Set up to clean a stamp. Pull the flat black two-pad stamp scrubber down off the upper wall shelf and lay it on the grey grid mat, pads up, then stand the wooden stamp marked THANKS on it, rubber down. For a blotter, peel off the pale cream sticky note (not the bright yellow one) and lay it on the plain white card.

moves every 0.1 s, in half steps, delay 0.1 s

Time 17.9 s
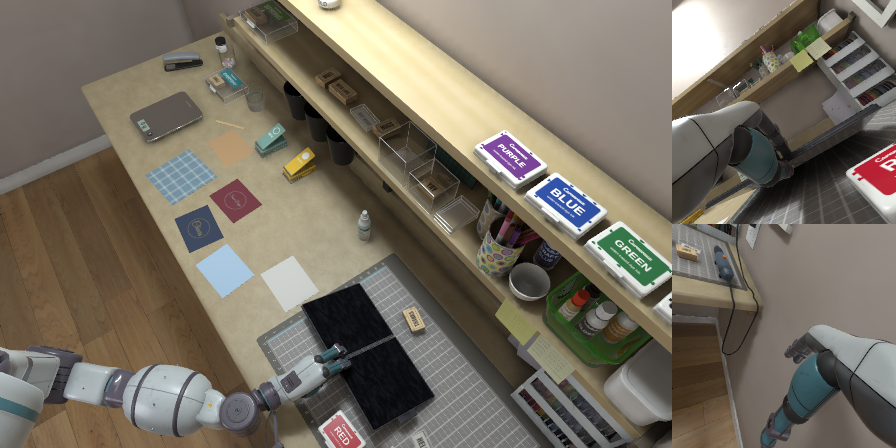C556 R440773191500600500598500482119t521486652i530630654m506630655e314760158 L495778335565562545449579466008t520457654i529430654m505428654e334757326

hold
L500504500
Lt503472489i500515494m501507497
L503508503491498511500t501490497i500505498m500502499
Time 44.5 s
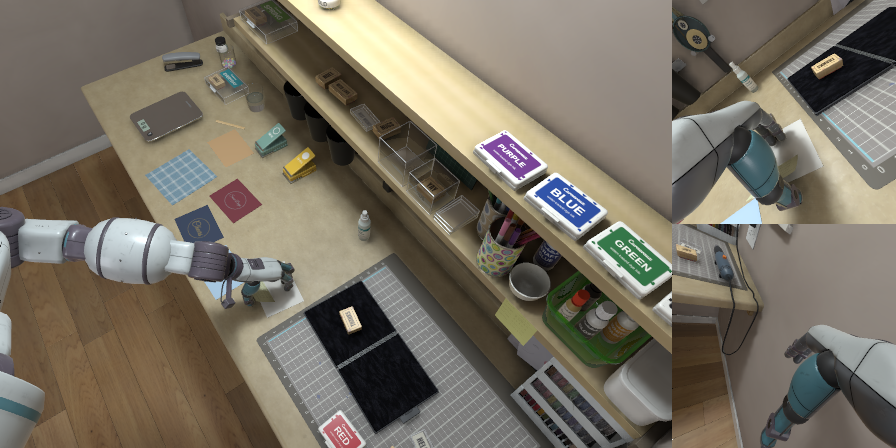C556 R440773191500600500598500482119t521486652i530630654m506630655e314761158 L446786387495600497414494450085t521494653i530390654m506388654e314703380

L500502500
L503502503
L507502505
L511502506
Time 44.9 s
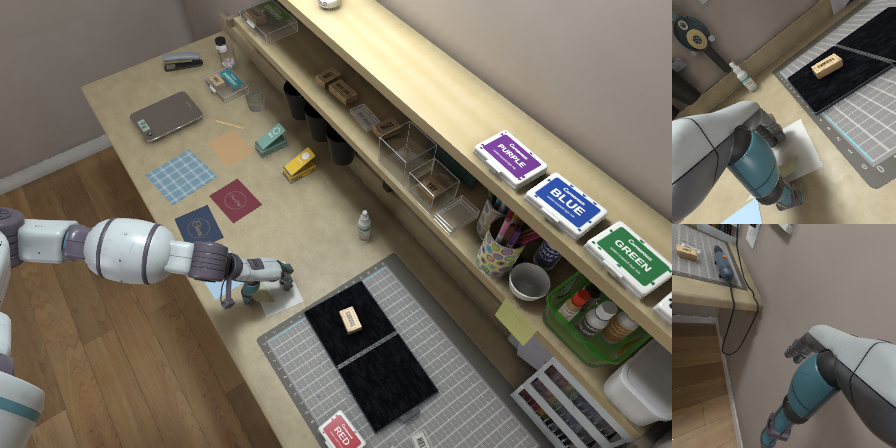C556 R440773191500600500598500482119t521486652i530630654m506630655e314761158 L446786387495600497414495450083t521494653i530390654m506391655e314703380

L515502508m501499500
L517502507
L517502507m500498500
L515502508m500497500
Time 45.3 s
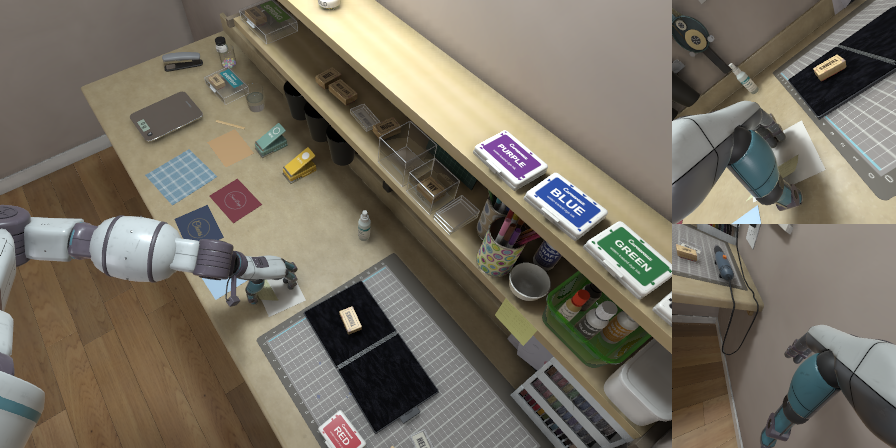C556 R440773191500600500598500482119t521486652i530630654m506630655e314761158 L450786389495600497414494450083t521494653i530390654m506392654e317704382

L512502508m500497500
L510502505m500496500
L507502505
hold
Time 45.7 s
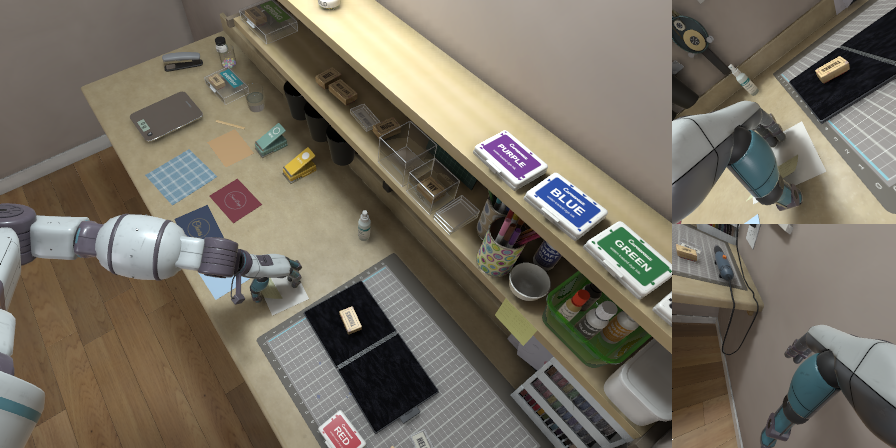C556 R440773191500600500598500482119t521486652i530630654m506630655e314761158 L452786390495600497414494450084t521494653i530390654m506390654e320704383

Lm499498501
hold
hold
L500502500
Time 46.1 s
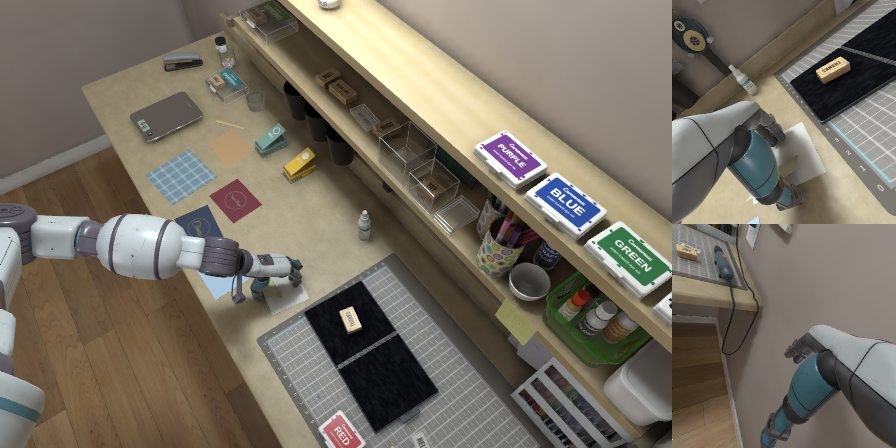C556 R440773191500600500598500482119t521486652i530630654m506630655e314761158 L452786390495600497414495450084t521494653i530390654m506389655e320704383

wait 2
L500494500505500496500
L501486502508500491500
L505478503510500484500m500501500
L512476508510500481500
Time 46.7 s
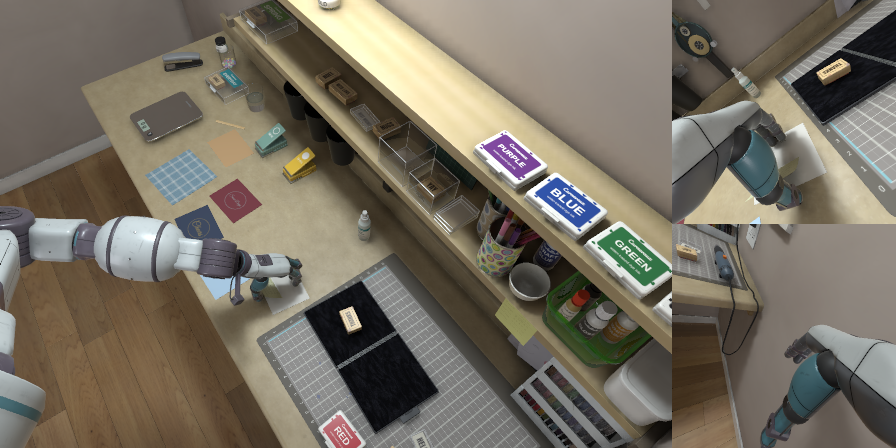C556 R440773191500600500598500482119t521486652i530630654m506630655e314761158 L452785391499600500414499450085t521494653i530390654m505388655e318706381

L526480515511500482500
L538484523511500482500
L547490530510500484500
L549494532507500486500
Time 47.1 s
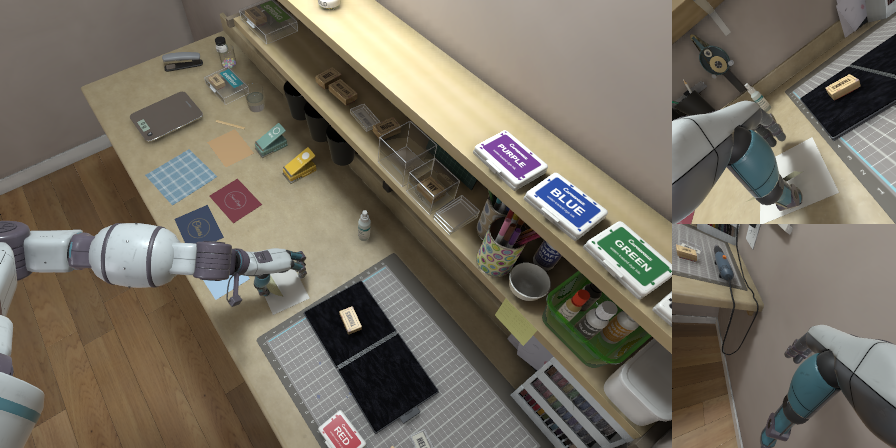C556 R440773191500600500598500482119t521486652i530630654m506630655e314761158 L459780395513599508415515450084t521494653i530390654m505389655e317713375

L545500530505500493500
L535502522e532506515
L522506513502500499500e518504508
L505508503e502504499
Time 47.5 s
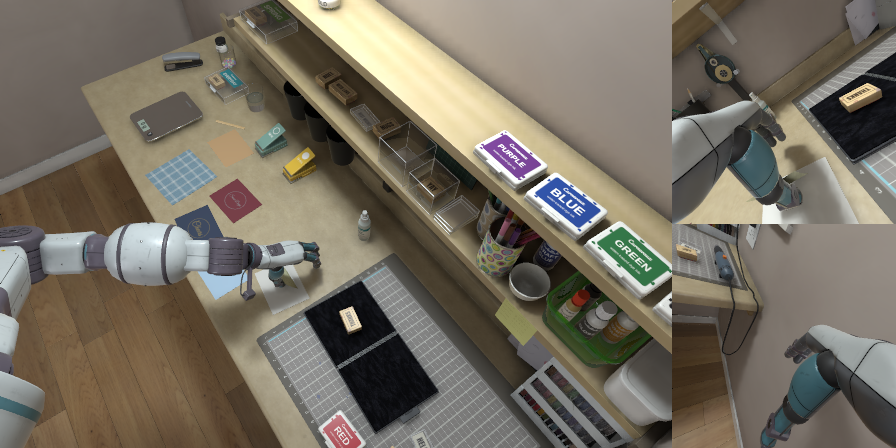C556 R440773191500600500598500482119t521486652i530630654m506630655e314761158 L467780400517598510415520451084t521494653i530390654m505389655e322715377

L493510495e496506493
L488508492
L487510491
L488506492
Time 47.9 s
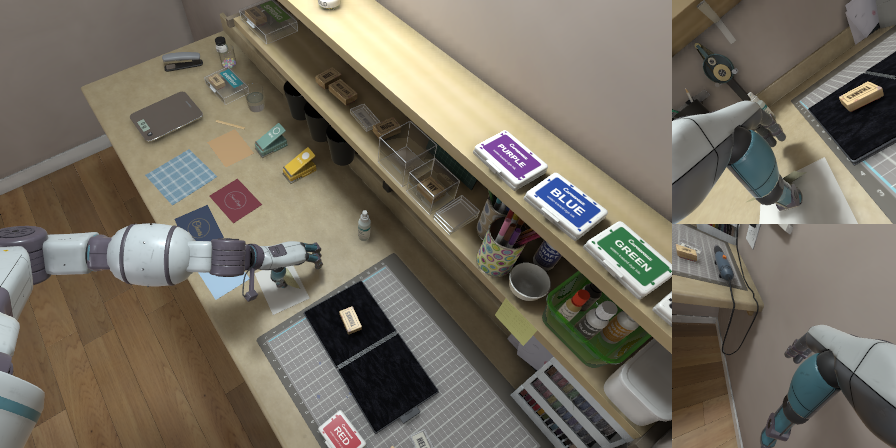C556 R440773191500600500598500482119t521486652i530630654m506630655e314760158 L467782399517598511415520451084t521494653i530390654m505389655e322716376

hold
L496502498
hold
hold
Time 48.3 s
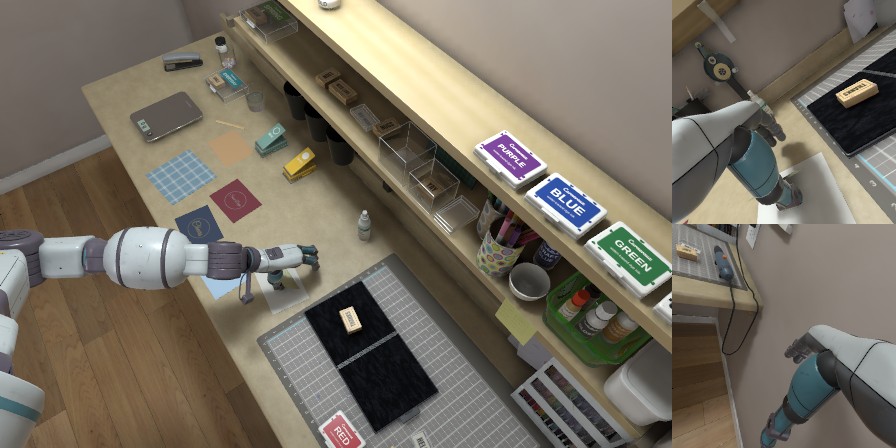C556 R440773191500600500598500482119t521486652i530630654m506630655e314760158 L465782398518598511415521451084t521494653i530390654m505389655e320717375

hold
Li500509501m500508500
Li501514501m500513501
Li502510502m499512502
Li502510501m499511501
Li501511501m500513500
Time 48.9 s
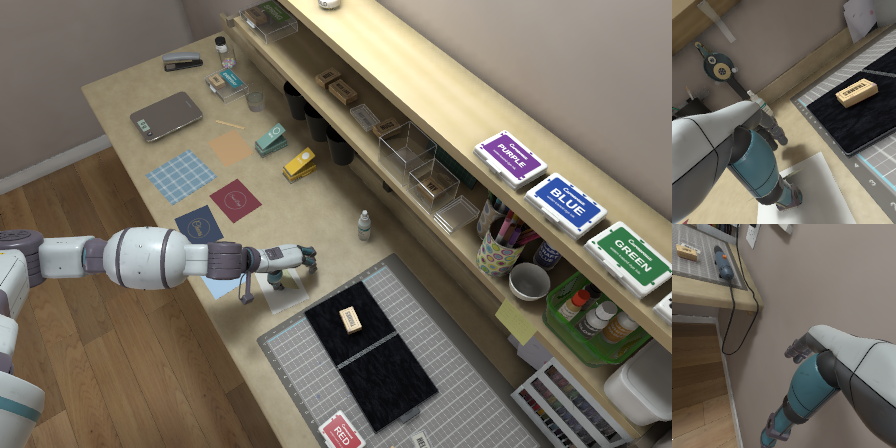C556 R440773191500600500598500482119t521486652i530630654m506630655e314760158 L465782398518598511415520451073t521494653i531402656m505401656e320717375

Li500513500m500513499
Li499513499m501513498
Li499514498m501513498
Li499514497m501513497
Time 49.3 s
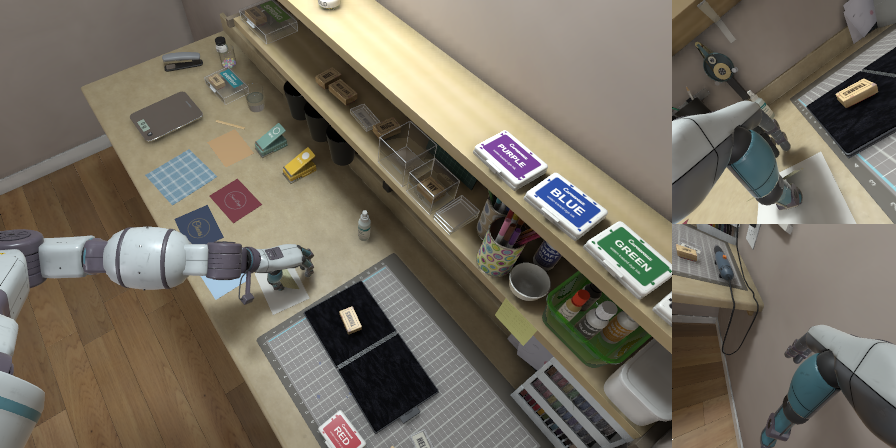C556 R440773191500600500598500482119t521486652i530630654m506630655e314760158 L465782398518598511415520451058t521494653i531416656m505416656e320717375

Li499513497m501513497
Li499512497m500512496
hold
Li500510495m501511493
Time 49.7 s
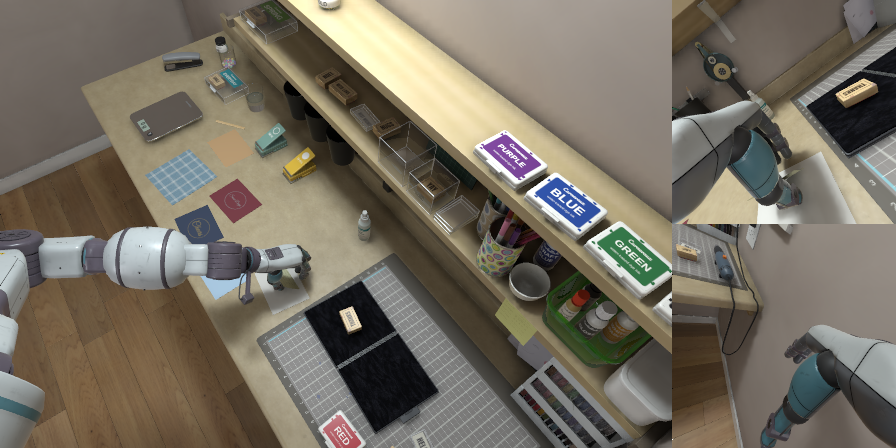C556 R440773191500600500598500482119t521486652i530630654m506630655e314760158 L465782398518598511415520451041t521494653i530433653m506433652e320717375

Li500508496m501512492
Li500507496m501510492
Li500505496m500506493
Lm500504495
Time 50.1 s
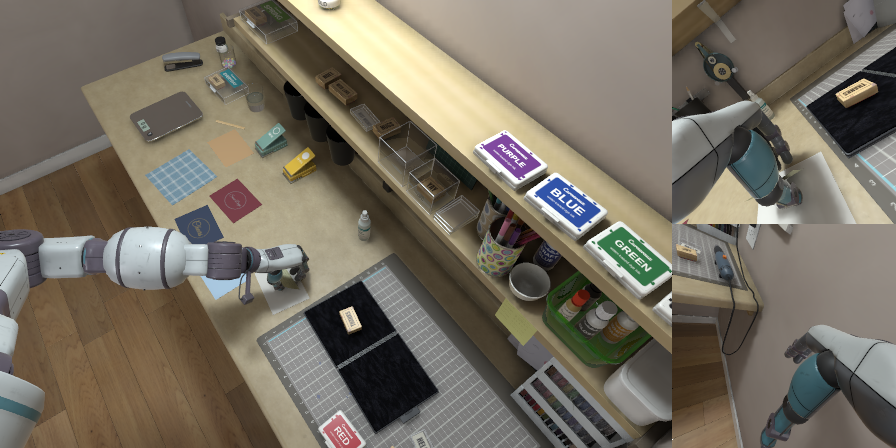C556 R440773191500600500598500482119t521486652i530630654m506630655e314760158 L465782398518598511415520451029t521494653i530444648m507447643e320717375

Li500503497m500503495
Li500503496m500502495
Li499503496m500501495
Li499503496m500501495
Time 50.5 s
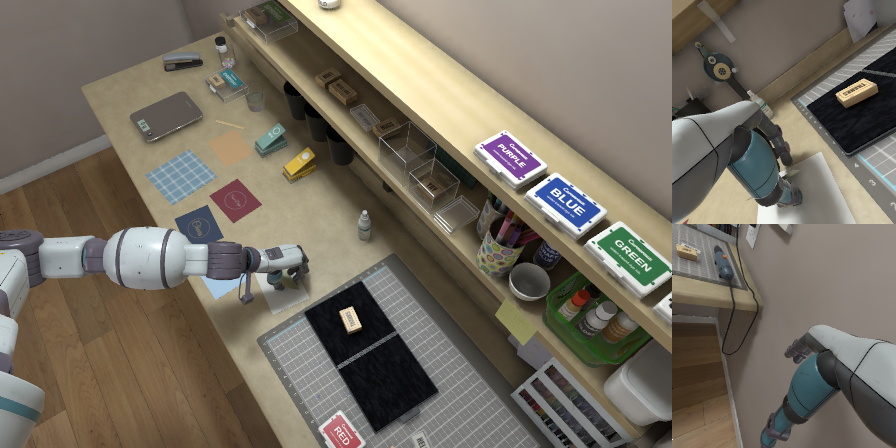C556 R440773191500600500598500482119t521486652i530630654m506630655e314760158 L465782398518598511415520451024t521494653i530449642m507451635e320717375

Li500503496
Li500503496
Li500503496
Li500502496
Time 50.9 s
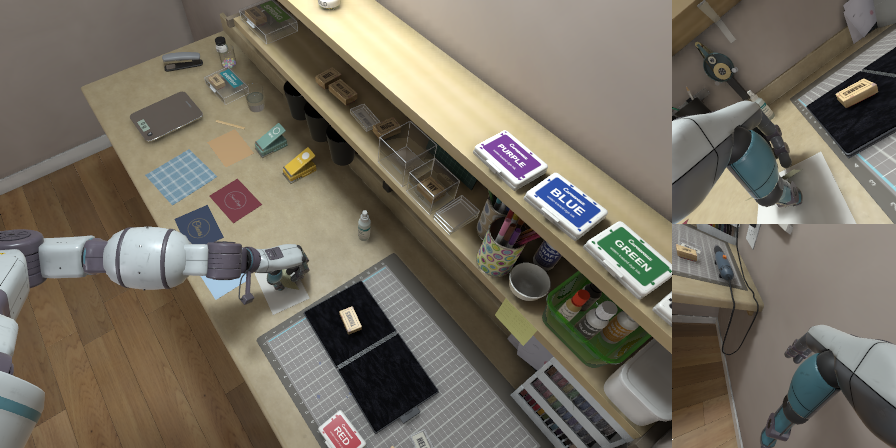C556 R440773191500600500598500482119t521486652i530630654m506630655e314760158 L465782398518598511415520451021t521494653i529453637m507452631e320717375

Li500496505m500495507
Li500496505
Li500496505m500496507
Li500497504m500498505
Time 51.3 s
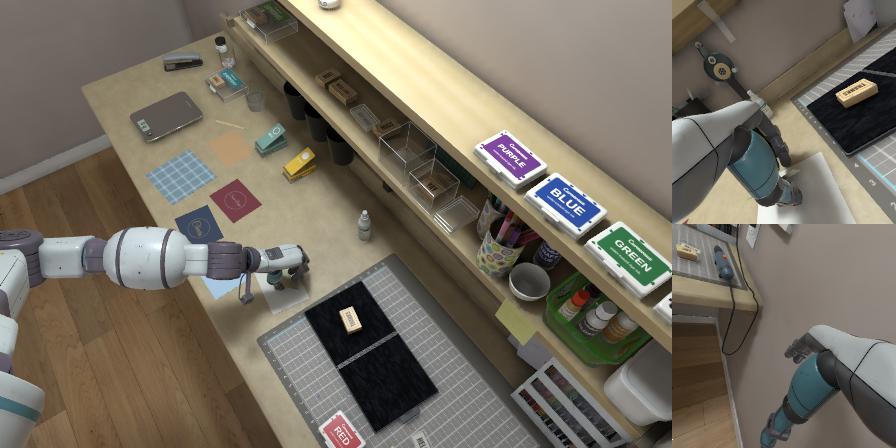C556 R440773191500600500598500482119t521486652i530630654m506630655e314760158 L465782398518598511415520451025t521494653i529451640m507448637e320717375

hold
Lm500499501
hold
hold
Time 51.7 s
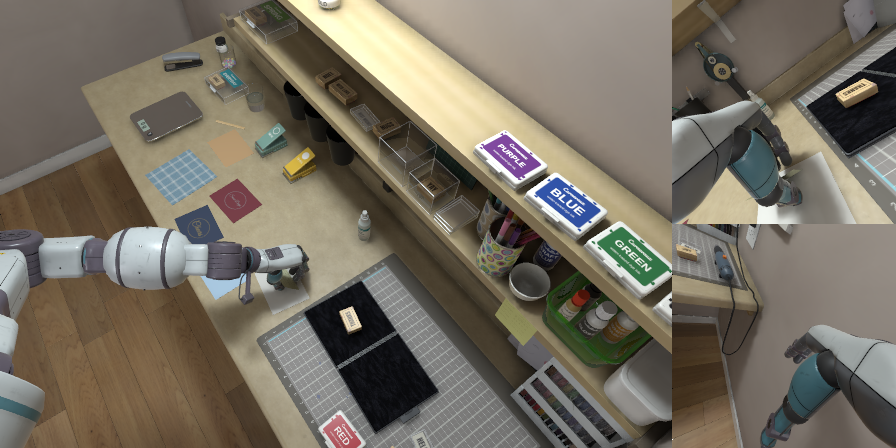C556 R440773191500600500598500482119t521486652i530630654m506630655e314760158 L465782398518598511415520451027t521494653i529448643m507446641e320717375

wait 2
L500502500497500503500
L499506498494500508500
L497508497492500512500
L497508497493500514500
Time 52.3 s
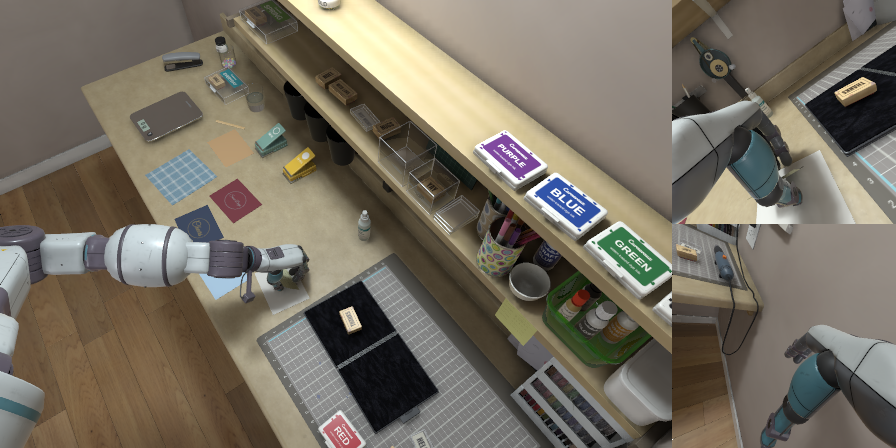C556 R440773191500600500598500482119t521486652i530630654m506630655e314760158 L465783398514599508415516450027t521494653i529448644m507446641e321715376

L496508498493500514500
L496506498493500514500
L496506498491500513500
L497506497492500512500
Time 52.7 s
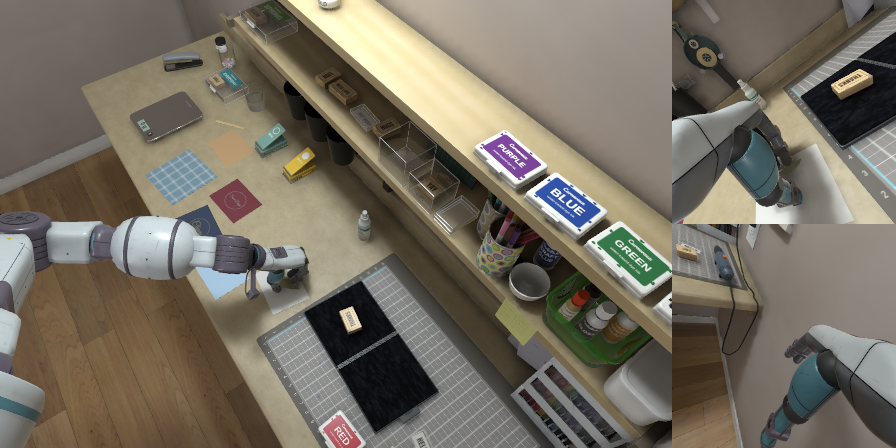C556 R440773191500600500598500482119t521486652i530630654m506630655e314760158 L463785397504600503414505450027t521494653i529448644m507446641e325710382

L499506498494500511500
L500504500497500508500
L498506501495500507500i500500499
L500506500497500505500
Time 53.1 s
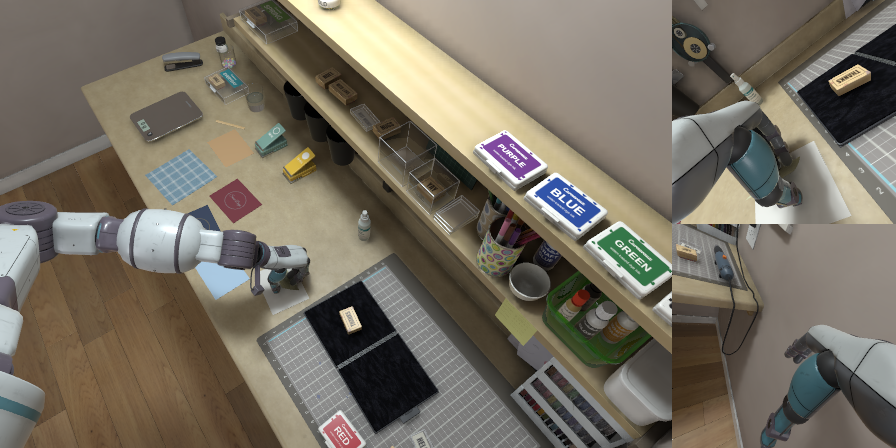C556 R440773191500600500598500482119t521486652i530630654m506630655e314760158 L463786397497600499414497450028t521495653i529447643m507446641e329706386

L500506500497500505500
L500506500497500505500i500501499e515486514
L500508500495500507500i500502499
L500500500500500500500i500503499
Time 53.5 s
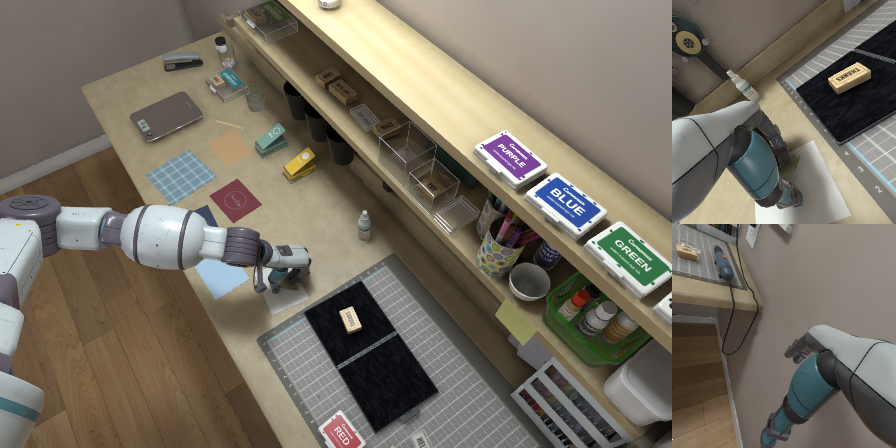C556 R440773191500600500598500482119t521486652i530630654m506630655e314760158 L463786397494600497414493450029t521496653i529447643m507446641e331704388

hold
Li500501500
Li500500501
hold
